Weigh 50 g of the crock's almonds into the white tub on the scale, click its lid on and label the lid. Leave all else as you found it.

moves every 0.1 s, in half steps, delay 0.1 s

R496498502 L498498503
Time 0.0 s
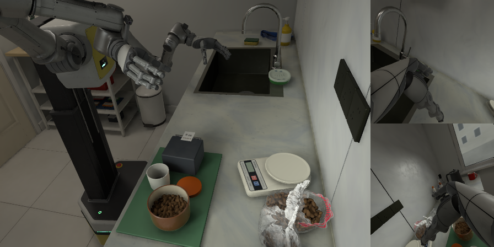C536 R478575419588544482489481402104t509490633i525612635m507613635r489613631e380517409 L525621550536555425409502458104t509510633i525388635m507387635r489387631e443658623

R496492502 L499492502
R498478503e503482499 L499480502e501482498
R499464502e507464500 L496466502e497466501
R496460502e507458500 L496460502e496458502
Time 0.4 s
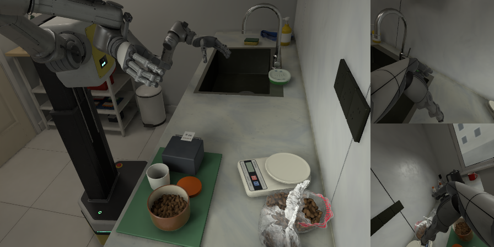C536 R479572419588544482489482402104t509490633i525612635m507613635r489613631e379516409 L525618550536555425409502458104t509510633i525388635m507387635r489387631e443657623

R496466502e506466499 L498468503e497468501
R496480502e504482501 L499482502e498482499
hold
hold
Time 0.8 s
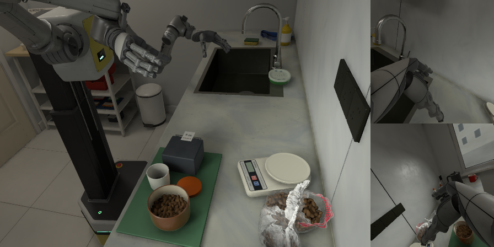C536 R478567419588544482489482402104t509490633i525612635m507613635r489613631e380508409 L525613550536555425409502458104t509510633i525388635m507387635r489387631e442650623

hold
hold
hold
B500497500
B500489499
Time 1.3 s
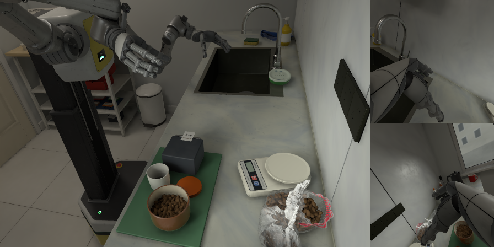C536 R478567419588544482489482402104t509490633i525612635m507613635r489613631e380508409 L525613550536555425409502458104t509510633i525388635m507387635r489387631e443650623

B500480498
B500472497
B500464496
B500456495
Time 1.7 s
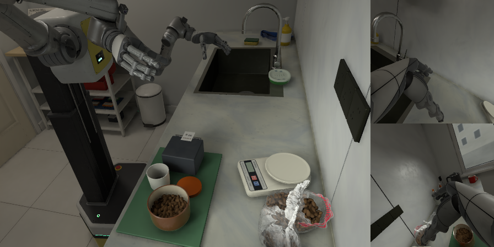C536 R477567411588544481489481402104t509490633i525612635m507613635r489613631e378508401 L525613543535555424409502459104t509510633i525388635m507387635r489387631e442650615

B500449494
B500444493
B500440493
B500436493
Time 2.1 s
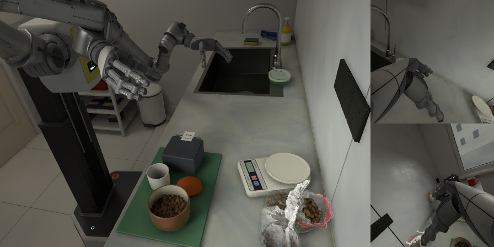C536 R473567388587544480487481403104t509490633i525612635m507613635r489613631e374508380 L523613518534555424408502460104t509510633i525388635m507387635r489387631e442650593

L497498501 B500434493
B500434492
B500434492
B500435493
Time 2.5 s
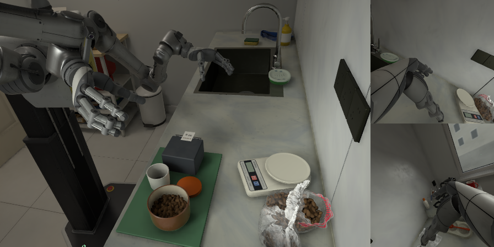C536 R467567357587544478485482403104t509490633i525612635m507613635r489613631e368508352 L520613486532555423407502462104t509510633i525388635m507387635r489387631e440650563

B500438493
B500443494
B500448494
B500454495
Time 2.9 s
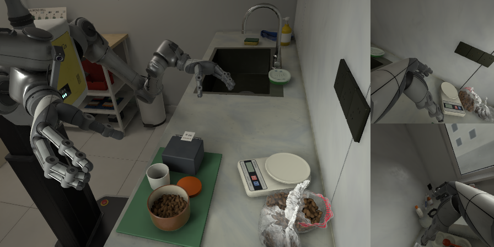C536 R461567328587544477483482403104t509490633i525612635m507613635r489613631e361508325 L516613456531556423407502464104t509510633i525388635m507387635r489387631e438650535

B500461495
B500469496
B500477497
B500486499
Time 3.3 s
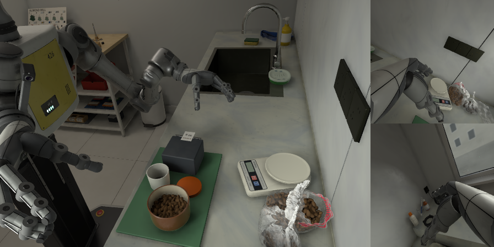C536 R456567309586544475482482403104t509490633i525612635m507613635r489613631e357508308 L513613437530556422406502466104t509510633i525388635m507387635r489387631e437650517

hold
hold
hold
hold
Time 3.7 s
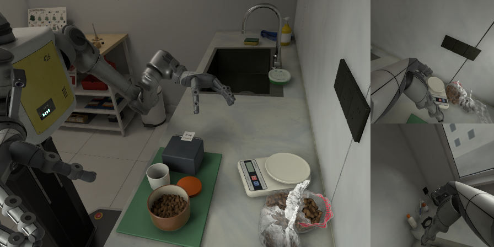C536 R455567306586544475482481403104t509490633i525612635m507613635r489613631e356508304 L513613433529555422406502466104t509510633i525388635m507387635r489387631e436650513

hold
hold
hold
hold
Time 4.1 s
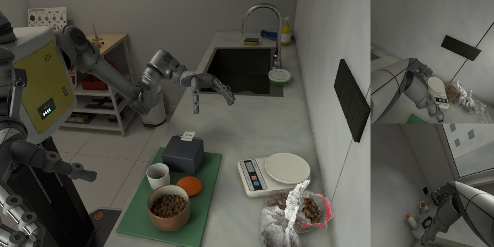C536 R455567306586544475481482403104t509490633i525612635m507613635r489613631e356508304 L513613433529556422406502466104t509510633i525388635m507387635r489387631e436650513

hold
R496500502
R497506498501500503500e500508493
R498514496502498508500e499520483
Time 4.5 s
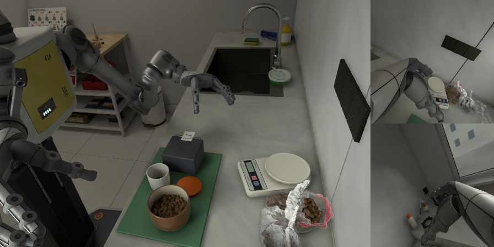C536 R455567306586544475482482403104t509490633i525612635m507613635r489613631e356509304 L513613433529555422406502466104t509510633i525388635m507387635r489387631e436650513

R498526496505496515500e496532473
R498538496507494519500e494546465
R500552500508490524500e495562456
R504564505507486529500e500576450
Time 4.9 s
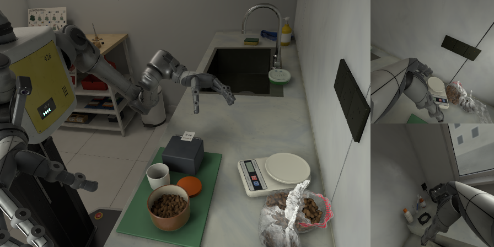C536 R455574305582553479486483402104t509490633i525612635m507613635r489613631e355515299 L513613433529555422406502466104t509510633i525388635m507387635r489387631e436650513

R506574513510480533500e502592446
R510582525513474535500e506606447
R516586542513466535500e514616449
R518592560513456535500e526630457
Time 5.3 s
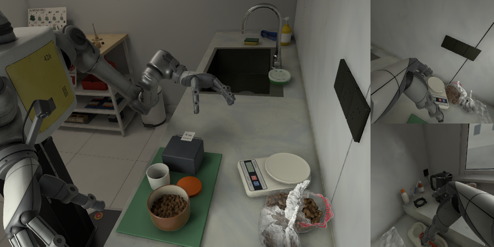C536 R457590308569573495504489401104t509490633i525612635m507613635r489613631e355534288 L513613433529555422406502466104t509510633i525388635m507387635r489387631e436650513

R523590578511448534500e536634464
R525588593511440531500e547638476
R527580611511434527500e556636484
R526570625511428519500e562632500
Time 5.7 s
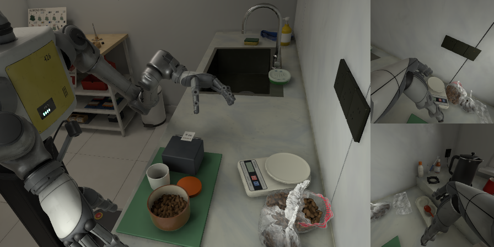C536 R461611325544587523542503409104t509490633i525612635m507613635r489613631e363562280 L513613433529556422406502466104t509510633i525388635m507387635r489387631e436650513

R524558635508426513500e572630514
R519544642507424507500e577622524
R515532644506424502500e580612536
R508522641506426494500e577600543
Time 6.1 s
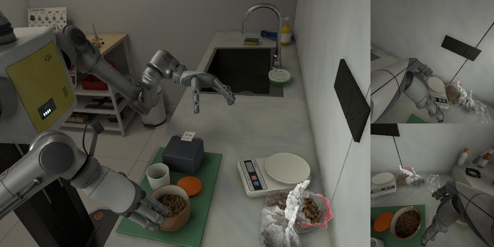C536 R465625354514588545582515445104t509490633i525612635m506613635r489613631e378590283 L513613433529556422406502466104t509510633i525388635m507387635r489387631e436650513

R503510634507432490500e572586547
R498504623506438487500e567572551
R495498609504444486500e561560550
R493494594504452486500e552552548
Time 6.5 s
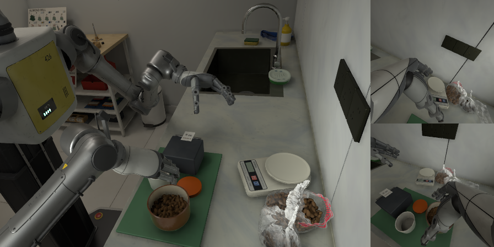C536 R466628383494587549599511493104t509490633i525612635m506613635r489613631e395609292 L513613433529556422406502466104t509510633i525388635m507387635r489387631e436650513

R492494578503462488500e542540542
R493494558504472491500e531526533
R495494537503482492500e520518520
R495496518
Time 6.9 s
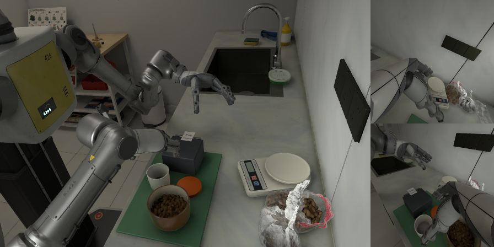C536 R465627400486587548597502524104t509490633i525612635m506613635r489613631e405617301 L513613433529555422406502466104t509510633i525388635m507387635r489387631e436650513

R496496507501498498500
R497498501
hold
hold
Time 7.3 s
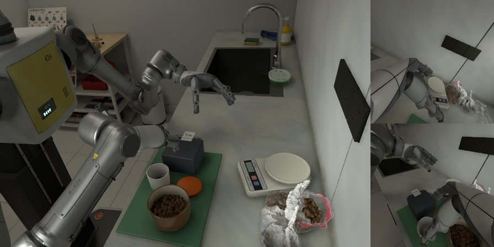C536 R464627403486587548596500528104t509490633i525612635m506613635r489613631e406618302 L513613433529555422406502466104t509510633i525388635m507387635r489387631e436650513

hold
hold
R496496502
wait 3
Li501491496m500513500r500509501
Li501493497m500517501r500517503
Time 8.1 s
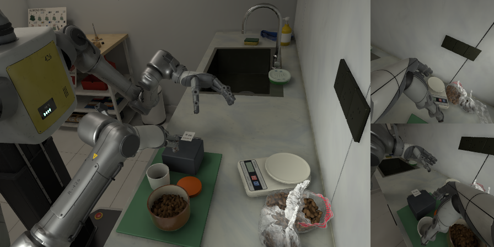C536 R464627403486587548596500527104t509490633i525612635m506613635r489613631e406618302 L513613433529555422406502466104t509510633i525388635m507387635r489387631e436650513

Li501492496m501514501r499517502
Li501489494m501516498r498517501
Li501487494m499516498r497517500
Li501486492m498516497r497517499
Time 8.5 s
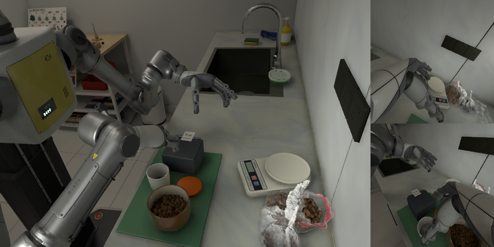C536 R464627403486587548596500527104t509490633i525612635m506613635r489613631e406618302 L513613433529555422406502466102t509510633i526377630m507406636r488406634e436650513

Li501487492m498515496r499516498
Li501490492m499515495r500516496
Lm500514494r501515495
Lm500514493r502515495
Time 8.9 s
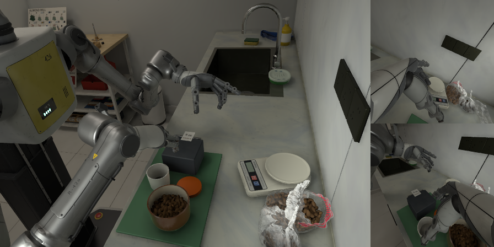C536 R464627403486587548596500527104t509490633i525612635m506613635r489613631e406618302 L513613433529555422406502466100t509510633i527360620m505427631r485428632e436650513

Lm500513492r502514494
Li500499500m500512492r502514493
Lm500512491r501513492
Lm500511490r501512491
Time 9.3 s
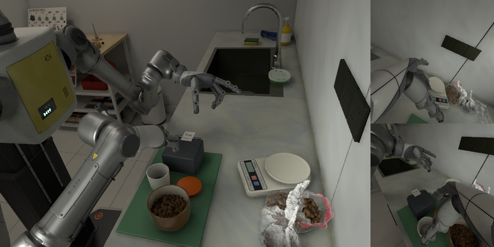C536 R464627403486587548596500527104t509490633i525612635m506613635r489613631e406618302 L513613433529555422406502466093t509510633i528357617m505445621r488447624e436650513

L496498502m500510490r502512491
L496496502m500509489r502511490
Lm500508489r501510489
Lm500507489r501509489
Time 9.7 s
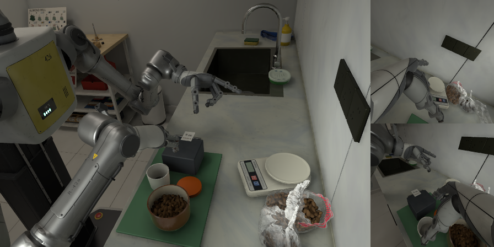C536 R464627403486587548596500527104t509490633i525612635m506613635r489613631e406618302 L512613434529555422406502466086t509510633i528357617m505458608r489462612e436650513

Lm500506489r501508488
Lm500506488r501506490
R498510503t500503501i500497501m500496500r500497500 L499502502502504501500m500503490r500503492
R496530507500502500500t501505501i500495501m500495500r500495500 L501510506506510506500m500501493r500501494
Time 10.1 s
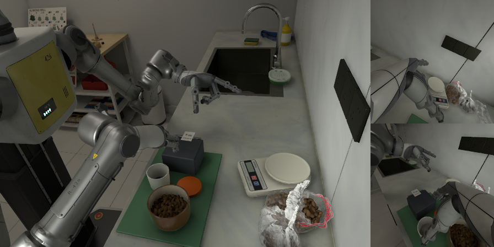C536 R464627403486587548596500527104t509490633i525612635m506613635r489613631e406618302 L512613433529555422406502466082t509510633i528357617m505467594r491473597e437650513

R495552511500504500500m500495500r500495500 L506520509510518511500m500499495r500500495
R492572516500504500500i500497500 L511530509515526517500m500498495r500499495
R492580516500504500500t500507501i500498500m500497500 L514536512517532521500m500498496r500499496
R491576513500504500500t500499500i500501500m500499500e466544519 L515540514521536523500m500498496r500499496
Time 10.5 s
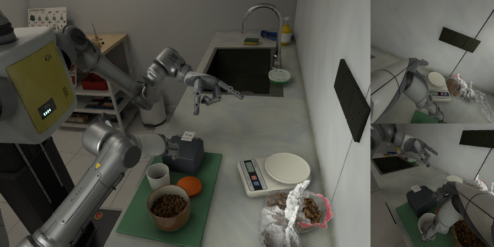C536 R463637405487586549597500525096t509495634i525607636m506607635r489608631e402624304 L513618434515563424403496478082t509510633i528357617m505467585r491474590e440646519

R493566510498504499500t500503500i500499500m500498500e469538518 L515540514520538525500m500498496r500499496
R495556504t500497499i500500499m500501500e474528514 L514542512520538525500m500498496r500499496
R496546502 L512540510521536523500m500497496r500498496
R497540501 L512536510520534520500m500497496r500498496
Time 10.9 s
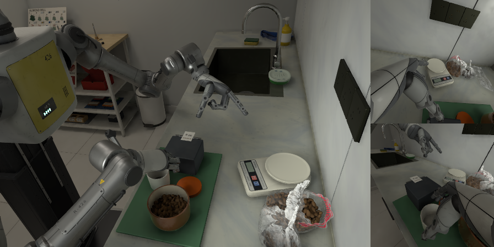C536 R463652407488587548597500523092t510498634i525605636m506606635r489608631e395632307 L515628437483573434402480503083t509510633i528357617m505464579r491472585e448636527

R498528499i500501500 L511530509515528517500m500497496r500498496
R498512499 L507520504511520512500r500498496
L502510504507510507500r500498496
L499504502503504502500r499498496
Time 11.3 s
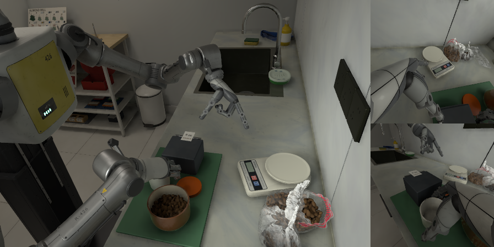C536 R463659407488587548597500523095t510495634i525607635m506607635r489608631e392634308 L517635439460576449408466521085t509510633i528357617m505460575r491470579e456628527

Lr499498496
Lr499498496
Lr500498496
Rt501503500i500496500m500496500r500497500 Lr500497496
Rt501505500i500495500m500495500r500495500 Lr500497497
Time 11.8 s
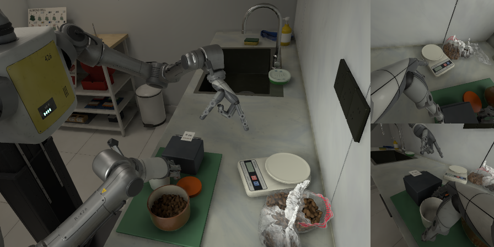C536 R463659406489587548597500523095t510495634i525607635m506607635r489608631e392634308 L517636439458576450409464522085t509510633i528357617m505460574r490466573e456627526

Ri500495500m500495500r500495500 Lr500497497
Rt501505500i500495500m500495500r500495500
Rt501505500i500495500m500495500r500495500
Rt501505500i500495500m500495500r500495500
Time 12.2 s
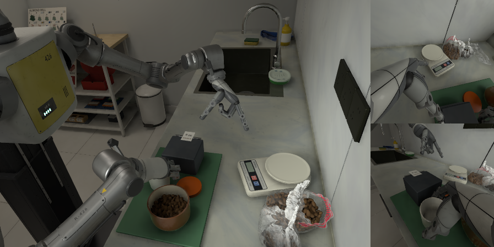C536 R463659406489587548597500523084t510501634i525600635m506601635r489602631e392634308 L517636439458576450409465522085t509510633i528357617m505460574r490463568e456627526

Rt501505500i500495500m500495500r500495500
Rt501505500i500495500m500495500r500495500
Rt501505500i500495500m500495500r500495500
Rt501505500i500495500m500495500r500495500
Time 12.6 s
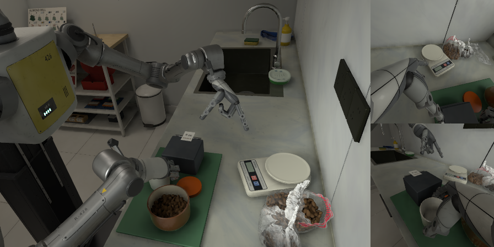C536 R463659406489587548597500523071t512507634i525594635m506595635r489595631e392634308 L517636439458576450409465522085t509510633i528357617m505460574r490462568e456627526

Rt501505500i500495500m500495500r500495500
Rt500499500i500495500m500501500r500495500
Rt500503500i500499500m500499500r500495500
Rt501511500i500496500m500497500
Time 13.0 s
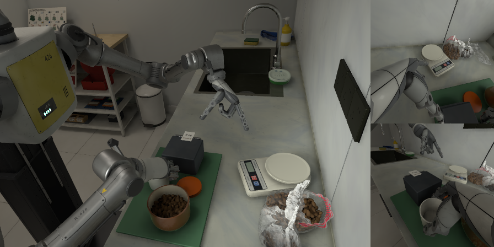C536 R463659406489587548597500523065t512509634i525589635m506592635r489589631e392634308 L517636439458576450409465522085t509510633i528357617m505460574r490462568e456627526

Rt501519499i499493500m500495500
Rt501519498i499491499m500495499r500498500
Rt501519498i499490499m500493499r500497500
Rt501518498
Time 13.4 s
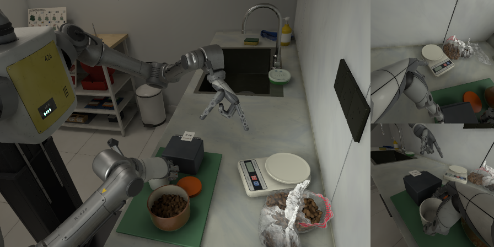C536 R463659406489587548597500523063t512511634i525589636m506592636r489588631e392634308 L517636439458576450409465522085t509510633i528357617m505460574r490462568e456627526

Rt501518498
Rt501518498
Rt501518498
R499488502t501518498
R499468502t501518498
R499440502t501518498
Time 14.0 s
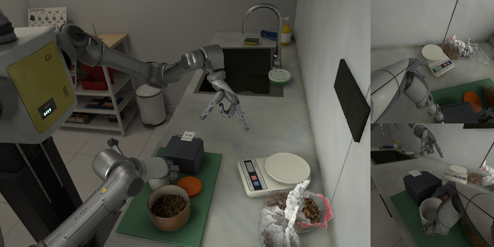C536 R463658407488587548597500523063t512511634i525589635m506592635r489587631e392633308 L517636439458576450409465522085t509510633i528357617m505460574r490462568e456627526

R499414502t501518498
R511402502502502501500t501518498e556466499
R529402503502506501500t501518498e568464506
R557420504500510500500t500518498e574466518
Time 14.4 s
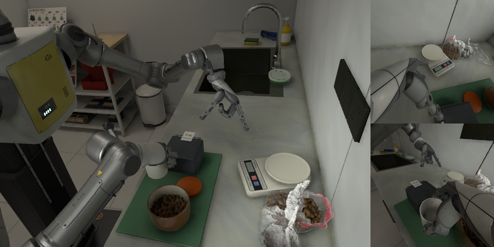C536 R464642407489587549598500522063t512511634i525588635m506591635r489587632e401627306 L517636439458576450409465522085t509510633i528357617m505460574r490462568e456627526

R592450506500516500500t500518498e576476531
R614480505500520500500t500518498e571488542 L499498502
R621498505500522500500t500518498m500494499e563494546
R622506504498524499500t500518498e559496548
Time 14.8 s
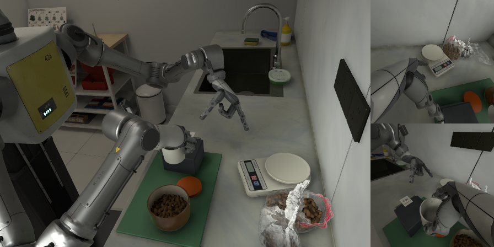C536 R482630407493586550599501512063t512511634i525588635m506591635r489587632e416622312 L517636439458576450409465522085t509510633i528357617m505460574r490462568e456627526

R624508505499524497500t500518498e559494553
R623508506499524497500t500518498e557492555
R622508504499524497500t500518498e558488557
R622510504499524497500t500518498e557484559
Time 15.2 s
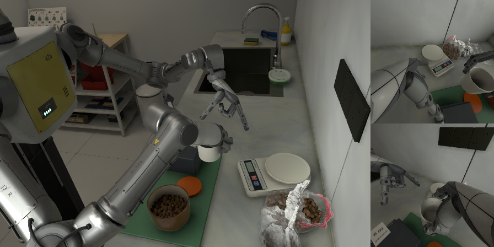C536 R510632409501586550600502495063t512511634i525588635m506591635r489587632e429620323 L517636439459576450409465522085t509510633i528357617m505460574r490462568e456627527

R624510505499524497500t500518498e556480563 L497498501
R622508504498524496500t500518498e556476571
R622508504498524496500t500518498e556470575
R615512504498524496500t500518498e555464577
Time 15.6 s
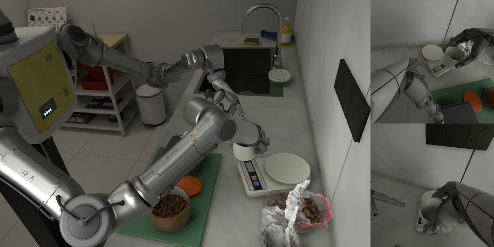C536 R537634410509587549598502479063t512511634i525588635m506591635r489587632e442615336 L517636439458576450409465522085t509510633i528357617m505460574r490462568e456627527

R606518503498522496500t500518498e548464577
R583530502499518494500t500518498
R549548501499512494500t500518498
R523554498499508497500t500518498
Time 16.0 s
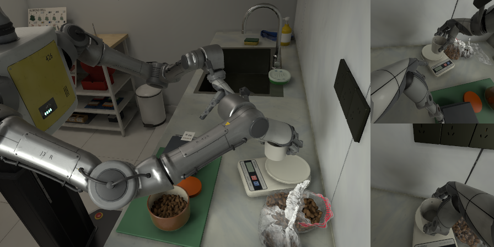C536 R560638411516587547594502465063t512511634i525588635m506591635r489587632e452608351 L517636440458576450409465522085t509510633i528357617m505460574r490462568e456627527

R505550496t500518498
R498542496t500518498
R496532499t500518498
R496518499t500518498
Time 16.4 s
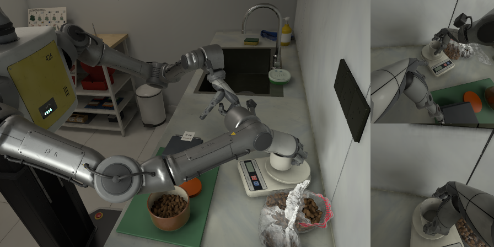C536 R564649410518587547593501462063t512511634i525588635m506591635r489587632e452610355 L517636440458576450409465522085t509510633i528357617m505460574r490462568e456627527

R497506498t500518498
Rt500519498
Rt500519498
Rt499519498
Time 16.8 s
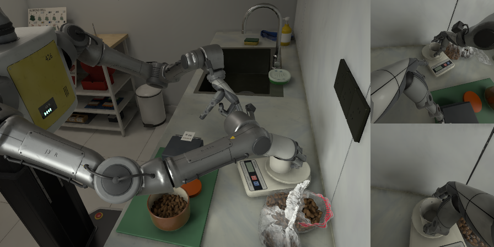C536 R564651411519587546592500462063t512511634i525588635m506591635r489587631e452611356 L517636440458576450409465522085t509510633i528357617m505460574r490462568e456627527

Rt499516499i500495499m500495499
Rt497502502i500511498m500505499r500501499
Rt494475498i500532491m500521495r500512498
Rt494460489i501543484m500539486r500534492
Rt495458483i500538482m500544479r500550480
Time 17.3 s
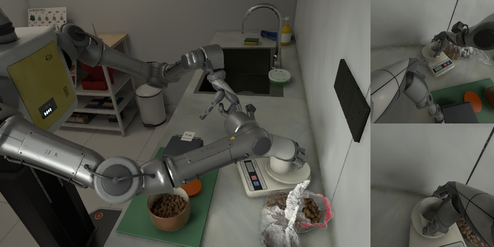C536 R564652410519587546592501462092t510499635i525609631m506604633r489594630e452611356 L517636440458576450409465522085t509510633i528357617m505460574r490462568e456627527

Rt497472483r500539482
Rt499486489i499512491
R496498499m500504496r500508493
Rt500497497
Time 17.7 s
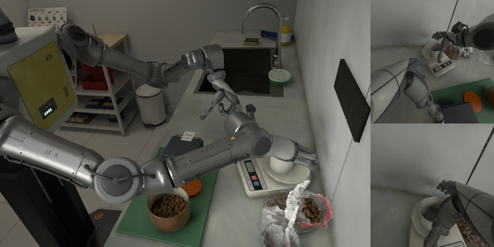C536 R564651410519587546592501462104t506462617i525640614m506642613r489640612e452611356 L517636440458576450409465522085t509510633i528357617m505460574r490462568e456627527

Ri500500501m500499501r500499501
R497484501t500501500i500496504m500495505r500494506
R497464501t501506503i500492507m500492508r500490509
R497438498t501508507i500490509m500490509r500490509e508480498 L498504489
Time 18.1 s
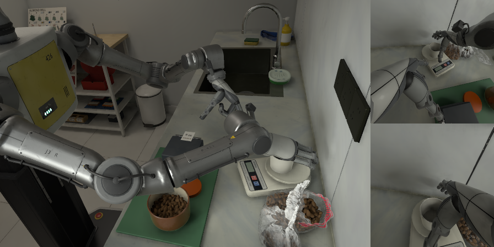C536 R564650411519587546592501462104t506462615i525640615m506639615r489638613e452610356 L517636440458576450409464522085t509510633i528357617m505460574r490462568e456627527

R493418496t501508508i500495504m500495504r500495504e510474492 L498512474
R471416486504500498500t500504505i500496504m500495504r500497503e496488466 L497524453
R440428470509500497500t500503503m500499501e474512437 L498534434
R414456456513500494500t500502500i500498501e450538417 L498540422
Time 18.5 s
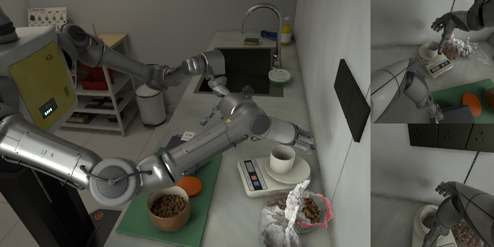C536 R560634409520586548592500461104t506471624i525632622m506631623r489631620e452607351 L517640433458576450409464522085t509510633i528357617m505460574r490462568e457628523

R396482446516500494500t500499500i500498501m500499501e430556411 L497544417
R388500445518500495500t500501501i500498501m500499500e414564412 L498542422
R388506445519498493500t499505503i500496503m500498501e405560419 L499538432
R388508448519498493500t500499500i500500501m500499501e399556424 L499534451
